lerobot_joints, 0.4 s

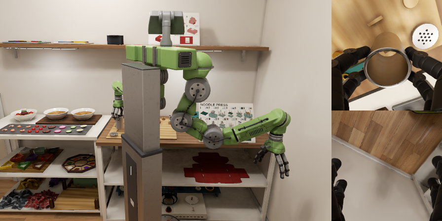R joints 37 -24 74 66 110 159 -17, 378 -422 927, 0 0 -100, 0 100 0, 126, tips 18 -74 147, 18 74 147, -18 74 147, -18 -74 147. L joints 98 3 73 27 135 127 65, 9 681 907, 0 0 -100, -87 -49 0, 47, tips 19 32 146, 18 -31 146, -18 -31 146, -18 33 146. Torso joints 719. Base. Camera -572 -1002 1522, 49 82 -30, 86 -51 1
{"right_j1.pos": 37.2, "right_j2.pos": -23.5, "right_j3.pos": 74.0, "right_j4.pos": 66.3, "right_j5.pos": 109.9, "right_j6.pos": 159.5, "right_j7.pos": -17.3, "right_grip.pos": 100, "right_thumb_x.pos": 18.4, "right_thumb_y.pos": -73.8, "right_thumb_z.pos": 146.7, "right_index_x.pos": 18.4, "right_index_y.pos": 73.7, "right_index_z.pos": 146.7, "right_middle_x.pos": -18.4, "right_middle_y.pos": 73.7, "right_middle_z.pos": 146.7, "right_ring_x.pos": -18.4, "right_ring_y.pos": -73.7, "right_ring_z.pos": 146.7, "left_j1.pos": 98.4, "left_j2.pos": 2.7, "left_j3.pos": 72.8, "left_j4.pos": 26.8, "left_j5.pos": 134.6, "left_j6.pos": 127.5, "left_j7.pos": 65.4, "left_grip.pos": 37, "left_thumb_x.pos": 19.2, "left_thumb_y.pos": 32.5, "left_thumb_z.pos": 145.9, "left_index_x.pos": 18.4, "left_index_y.pos": -30.7, "left_index_z.pos": 146.4, "left_middle_x.pos": -18.4, "left_middle_y.pos": -31.0, "left_middle_z.pos": 146.1, "left_ring_x.pos": -18.4, "left_ring_y.pos": 33.1, "left_ring_z.pos": 146.3, "t1.pos": 719.5, "forward.pos": 0.0, "left.pos": 0.0, "turn_left.pos": 0.0}

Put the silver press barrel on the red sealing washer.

{"right_j1.pos": 37.2, "right_j2.pos": -22.9, "right_j3.pos": 72.2, "right_j4.pos": 67.6, "right_j5.pos": 109.7, "right_j6.pos": 159.7, "right_j7.pos": -17.6, "right_grip.pos": 100, "right_thumb_x.pos": 18.4, "right_thumb_y.pos": -73.8, "right_thumb_z.pos": 146.7, "right_index_x.pos": 18.4, "right_index_y.pos": 73.6, "right_index_z.pos": 146.7, "right_middle_x.pos": -18.4, "right_middle_y.pos": 73.6, "right_middle_z.pos": 146.7, "right_ring_x.pos": -18.4, "right_ring_y.pos": -73.6, "right_ring_z.pos": 146.7, "left_j1.pos": 87.4, "left_j2.pos": -3.5, "left_j3.pos": 80.9, "left_j4.pos": 29.2, "left_j5.pos": 129.5, "left_j6.pos": 135.4, "left_j7.pos": 72.0, "left_grip.pos": 26, "left_thumb_x.pos": 18.5, "left_thumb_y.pos": 7.8, "left_thumb_z.pos": 137.6, "left_index_x.pos": 18.4, "left_index_y.pos": 7.9, "left_index_z.pos": 129.6, "left_middle_x.pos": -18.4, "left_middle_y.pos": 6.6, "left_middle_z.pos": 130.4, "left_ring_x.pos": -18.4, "left_ring_y.pos": -8.3, "left_ring_z.pos": 128.6, "t1.pos": 723.0, "forward.pos": -0.1, "left.pos": -0.1, "turn_left.pos": 0.0}
